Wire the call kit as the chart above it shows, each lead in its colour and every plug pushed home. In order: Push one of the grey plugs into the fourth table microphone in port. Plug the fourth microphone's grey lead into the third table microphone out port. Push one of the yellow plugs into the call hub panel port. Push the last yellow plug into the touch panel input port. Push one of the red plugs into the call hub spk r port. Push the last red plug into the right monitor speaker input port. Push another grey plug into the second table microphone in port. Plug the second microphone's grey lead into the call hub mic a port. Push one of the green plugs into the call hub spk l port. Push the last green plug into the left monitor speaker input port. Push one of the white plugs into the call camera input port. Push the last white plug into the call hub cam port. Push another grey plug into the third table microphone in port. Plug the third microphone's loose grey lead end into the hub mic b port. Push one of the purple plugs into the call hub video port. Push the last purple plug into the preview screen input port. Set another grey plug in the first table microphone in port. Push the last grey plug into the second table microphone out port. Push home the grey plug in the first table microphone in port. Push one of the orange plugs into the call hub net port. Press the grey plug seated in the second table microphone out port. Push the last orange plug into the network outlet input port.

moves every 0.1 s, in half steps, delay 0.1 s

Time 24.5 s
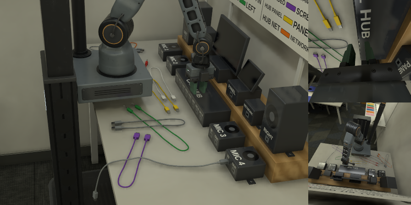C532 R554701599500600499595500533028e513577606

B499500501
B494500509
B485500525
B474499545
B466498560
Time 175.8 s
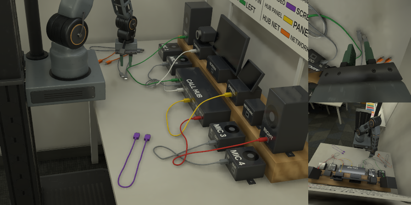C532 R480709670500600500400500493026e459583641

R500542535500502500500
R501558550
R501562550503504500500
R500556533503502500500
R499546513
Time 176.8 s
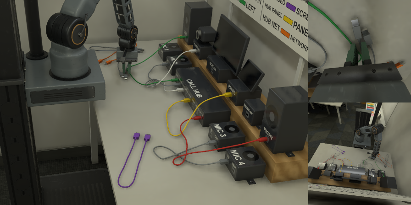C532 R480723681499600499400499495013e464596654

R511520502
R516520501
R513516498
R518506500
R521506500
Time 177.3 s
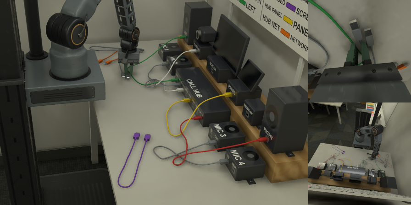C532 R484725681499600500400499495013e466597654

hold
R507506498
hold
R504502498
R503486494
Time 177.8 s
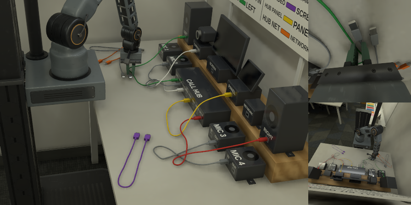C532 R485725681500600500400500495013e466598654

R499464489500500500514
R496440469
R492430452
R492440452
R494456462
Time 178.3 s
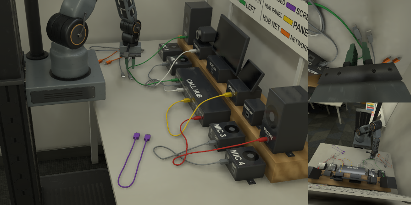C532 R484711672500600501400500495027e462586643

R496476480
R498492493
hold
hold
hold
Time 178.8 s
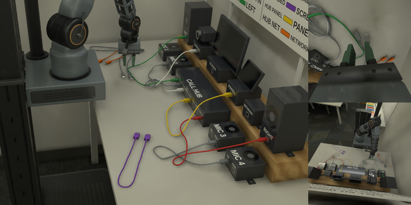C532 R483709670500600500400500495027e460583641

hold
R502516507501490499495
R504536514501478499500
R505556518500472500500
R504564517500472500500
R502558510500482500500
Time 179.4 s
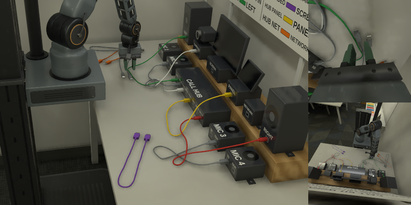C532 R484719674500600500403500478022e465591648

R500544503
R500524500
hold
hold
R501500499500500500478
hold
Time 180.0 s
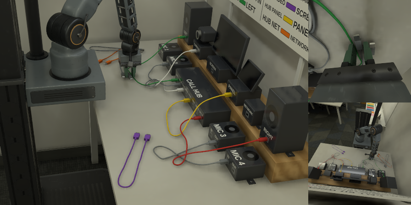C532 R484725674500600500403500475022e467595651

hold
hold
hold
hold
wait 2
R500476500
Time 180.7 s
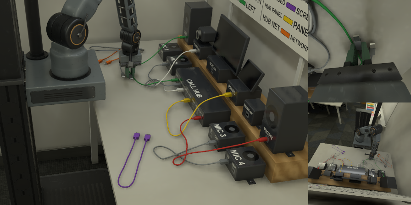C532 R484725674500600500403500475014e467595651

R501452499
R505428491500496500500
R512420478500492500500
R526418451500482500500
R540424420500472500500
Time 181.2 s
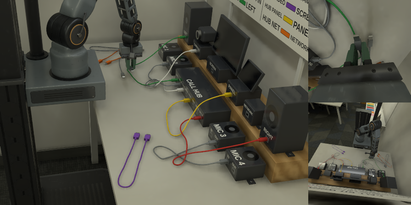C532 R486710671500600501404501471014e462583639

R549430404497466500500
R553434397497464500500
R557446392497462500500
R559462387499458499500
R561486382499458499500
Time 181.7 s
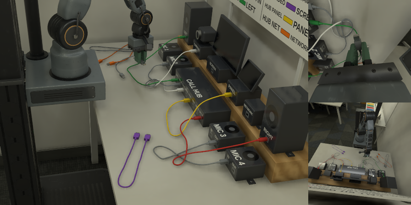C532 R501692642500600501421501439014e458573618

R561504382497458500500
R561520382497458500500
R561532382499456499500
R562536384499456499500
R563538382499458499500
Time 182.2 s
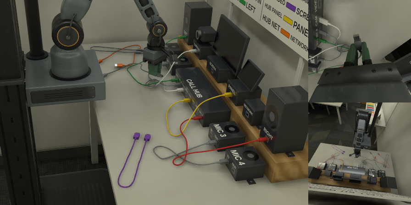C532 R515696615501600501446501416014e469577607

R562538381499458499500
R561538382499458499500
R561536385499458499500
R562538384499458499500
R562538381499458499500
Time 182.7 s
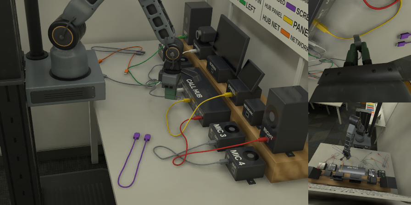C532 R532706582501600501485501401014e483588591

R562538381499458499500
R561536385499458499500
R554536395499460499500
R544528416499470499500
R531520442499480499500
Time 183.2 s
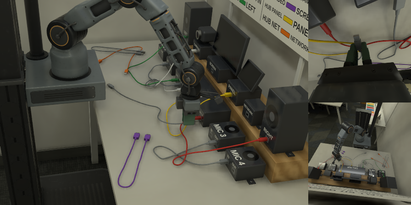C532 R546714556501600501517501401014e492604576

R517512469499488499500
hold
hold
hold
R513516504
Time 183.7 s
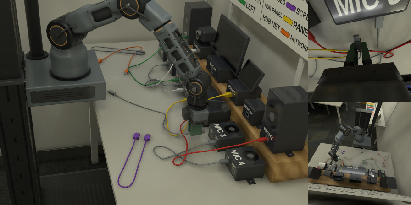C532 R549716550502600501524500403014e493607574

R526528507
R532526510
R530510508
R523500507
R517500505
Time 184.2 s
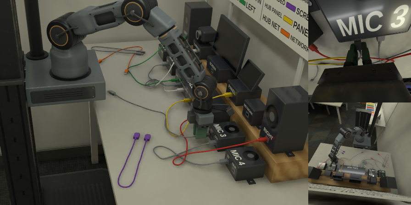C532 R555720552502600501524500403014e497613575

hold
hold
hold
R504500501
R506500503
R511500502501500496500
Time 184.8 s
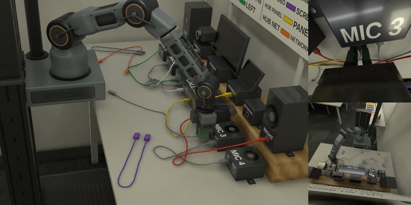C532 R556720552502600500524500403014e497614575

R517502505501500493500
R522502506501500490500
R524502506
R526498507499500504500
R526494504496500513500
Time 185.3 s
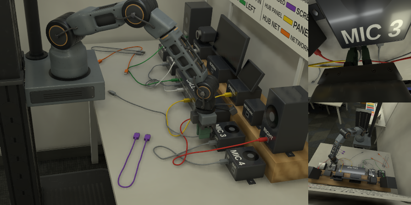C532 R557720552504600501523500403014e498615576

R520496505496500510500
hold
R520498505500500497500
hold
hold
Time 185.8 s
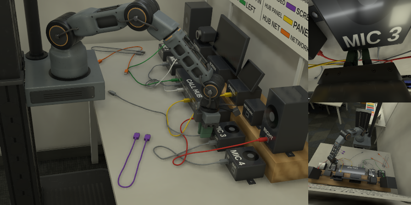C532 R558720553496600499523500403014e499617576

R511502502501500490500
R503502500502500486511
R500502500502500489500
hold
hold
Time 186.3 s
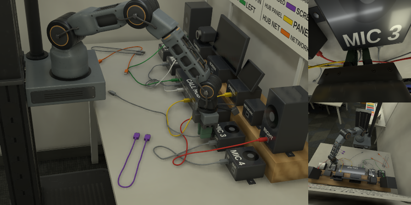C532 R558720553502600500524500403025e498615576

R499500499
hold
R499496499
R499476499
R493454499
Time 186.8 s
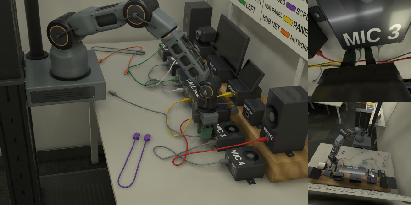C532 R558718553502600500524500403025e497613576

R479438505500494500500
R464436519499484501503
R456444549499462504500
R450454579499442504500
R443464602499428504500
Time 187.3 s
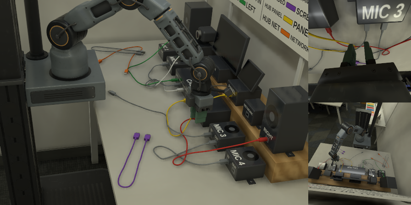C532 R547703564501600500552499415028e489597582

R438472614499420504500
R435488617499416504500
R435502619499414501500
R434514621501414501500
R434518618501414501500
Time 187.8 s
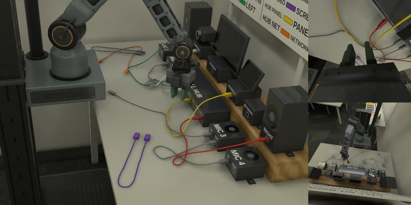C532 R530702595500600498597500474028e480585598

R432520620501414501500
R435520619503414500500
R434520621503414500500
R437520618501416501500
R439520612501422501500
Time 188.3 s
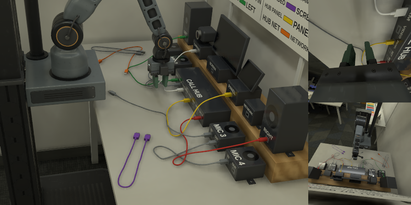C532 R514706622501600499591500542028e476582614

R446518599503430503500
R459514576503446503500
R473510551501464501500
R486506528501482501500
hold
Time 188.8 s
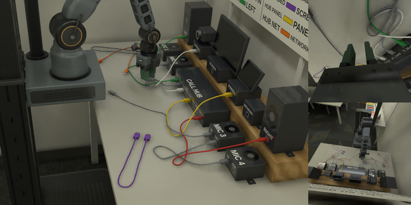C532 R504709640500600500565500576028e473583624

R501500501
R503500500500500500500
hold
R500500500
B499500500
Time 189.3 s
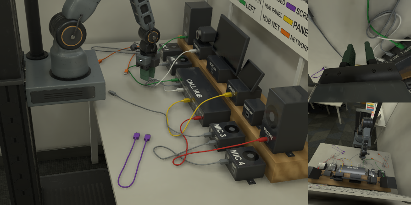C532 R505709640500600500565500576028e473583624

B491500500
B477500500
B461500499
B450500499
B445500499
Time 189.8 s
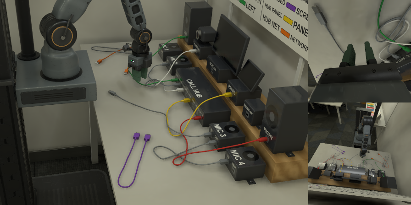C532 R491709636500600500565500576028e460583620

B445500499
B451500499
B463500500
B479500500
hold
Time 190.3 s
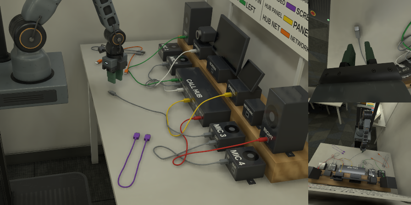C532 R469709630500600500565500576028e438583615

hold
hold
hold
hold
hold
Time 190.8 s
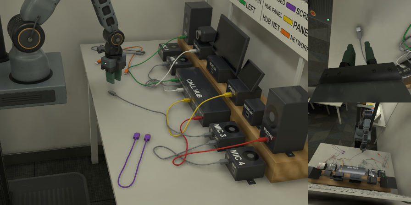C532 R470709631500600500565500576028e438583615

R503518497500502500497
R505540494
R505558494
R504562496500502500500
R503554497
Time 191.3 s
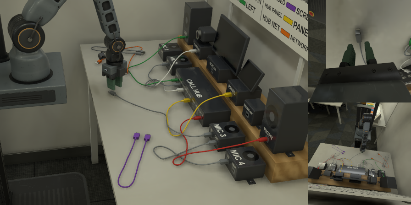C532 R471720630500600500566501575025e446590618

R501538499
R499520499
hold
R500500500
R500500500500500500475
hold
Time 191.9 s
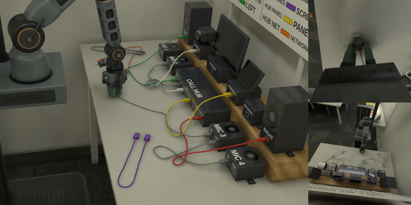C532 R471725629500600500566500575025e450594619

hold
hold
hold
hold
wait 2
R500476500
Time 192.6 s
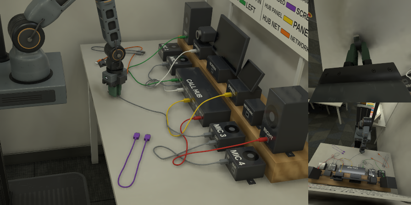C532 R471725629500600500566500575014e450594619

R500452500
R506436497500504500500
R514440491500514500500
R539462478500534500500
R562488464500556500500
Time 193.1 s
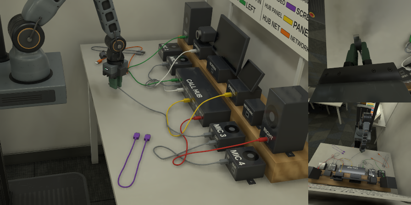C532 R473713628500600500572500570014e443585613

R585504450500578500500
R600508440500592500500
R607506435499598499500
R611506433499602499500
R611508433499602499500
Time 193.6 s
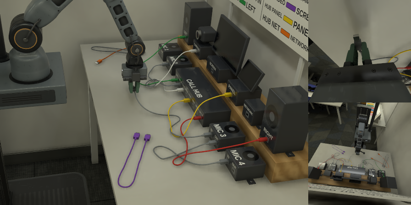C532 R497713614500600500600500501014e454593604

R613508432499602499500
R611508433499602499500
R609506436499602499500
R603506440499596499500
R589506446499582499500
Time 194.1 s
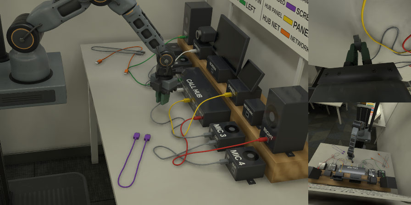C532 R526715597499600500561500421014e466609594

R566504460500562497500
R544504475500542497500
R522502488499522499500
R508502497500506500500
hold
